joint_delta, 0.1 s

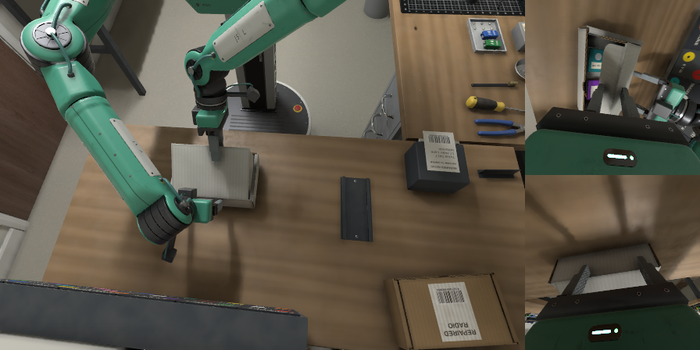R joints 90 5 -113 50 -58 92 41, 657 -35 63, -43 0 -90, 0 -100 0, 90. L joints 118 7 -129 116 68 -57 27, 541 4 125, 51 1 -86, 86 1 51, 32. Torso joints 629. Base. Camera 857 179 752, -38 -9 -92, -10 99 -5

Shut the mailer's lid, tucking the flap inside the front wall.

R499499500499501501501500 L489477481516427481575499 B500500500
